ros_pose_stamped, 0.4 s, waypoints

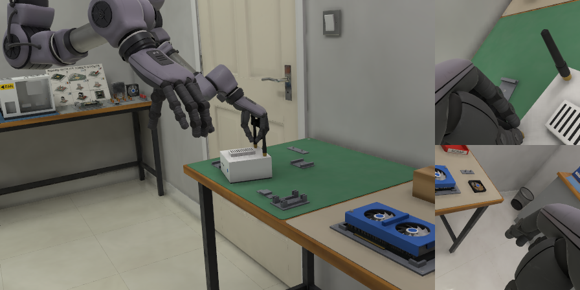R 400 -300 303, 0 0 -100, 100 0 0, 96, tips 15 -12 123, 26 105 124, 5 106 125, -16 106 122, -40 102 103. L 209 341 102, 0 0 -100, -91 -41 0, 3, tips 16 -36 124, 21 -53 125, 5 -55 125, -12 -42 57, -27 -39 53. Base. Camera 885 -922 475, -53 81 -26, 85 53 -7
right_pose: {position: {x: 0.4002, y: -0.2998, z: 0.3029}, orientation: {x: -0.707, y: -0.707, z: -0.001, w: 0.001}}
right_gripper: {position: 0.0960}
right_thumb: {thumb_x: 0.0150, thumb_y: -0.0121, thumb_z: 0.1231}
right_index: {index_x: 0.0259, index_y: 0.1054, index_z: 0.1244}
right_middle: {middle_x: 0.0050, middle_y: 0.1063, middle_z: 0.1253}
right_ring: {ring_x: -0.0161, ring_y: 0.1062, ring_z: 0.1217}
right_little: {little_x: -0.0397, little_y: 0.1020, little_z: 0.1032}
left_pose: {position: {x: 0.2087, y: 0.3405, z: 0.1021}, orientation: {x: 0.838, y: -0.545, z: 0.000, w: 0.003}}
left_gripper: {position: 0.0031}
left_thumb: {thumb_x: 0.0163, thumb_y: -0.0359, thumb_z: 0.1238}
left_index: {index_x: 0.0209, index_y: -0.0528, index_z: 0.1248}
left_middle: {middle_x: 0.0050, middle_y: -0.0554, middle_z: 0.1249}
left_ring: {ring_x: -0.0116, ring_y: -0.0416, ring_z: 0.0565}
left_little: {little_x: -0.0274, little_y: -0.0388, little_z: 0.0526}
base: {forward: 0.0000, left: 0.0000, turn_left: 0.000}

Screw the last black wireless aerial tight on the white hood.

right_pose: {position: {x: 0.4001, y: -0.2999, z: 0.3029}, orientation: {x: -0.707, y: -0.707, z: 0.000, w: 0.000}}
right_thumb: {thumb_x: 0.0150, thumb_y: -0.0120, thumb_z: 0.1231}
left_pose: {position: {x: 0.2069, y: 0.3425, z: 0.1021}, orientation: {x: 0.699, y: -0.716, z: 0.000, w: 0.003}}
left_gripper: {position: 0.0000}
left_thumb: {thumb_x: 0.0153, thumb_y: -0.0490, thumb_z: 0.1198}
left_index: {index_x: 0.0210, index_y: -0.0479, index_z: 0.1225}
left_middle: {middle_x: 0.0050, middle_y: -0.0475, middle_z: 0.1211}
left_ring: {ring_x: -0.0115, ring_y: -0.0415, ring_z: 0.0565}
left_little: {little_x: -0.0273, little_y: -0.0395, little_z: 0.0511}
